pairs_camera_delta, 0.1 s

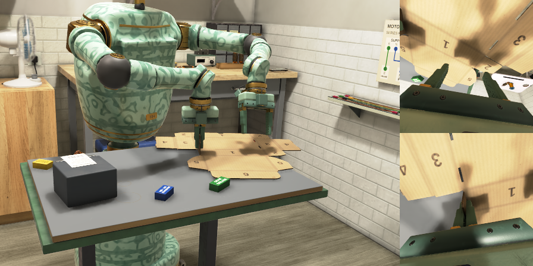R -2 36 1359, -3 96 27, 99 -1 12, 2. L 183 -7 1378, -1 99 -10, 92 5 39, 80. Base. Camera 453, 4 -96 -27

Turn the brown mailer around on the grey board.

R: position x=+10 y=+7 z=-23 rotation rx=+0.4 ry=-8.7 rz=-2.4 grip=-2 | L: position x=+9 y=+3 z=+8 rotation rx=+0.5 ry=-7.0 rz=-0.9 | base forward=+0 left=+0 turn_left=+0.0
